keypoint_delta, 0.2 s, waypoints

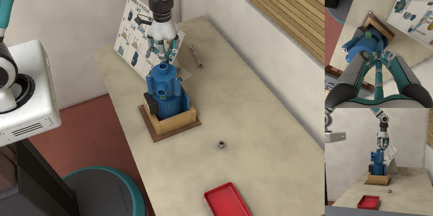R -45 685 781, -1 100 -7, 99 2 12, 8, tips 0 -12 147, 12 -4 148, 7 10 147, -7 10 147, -12 -4 147. Base. Camera 973, -6 78 62, 100 8 0

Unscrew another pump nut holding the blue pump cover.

R499501499507501513496499490t500502499i498500499m500499500r500499500l502500499 B501500500
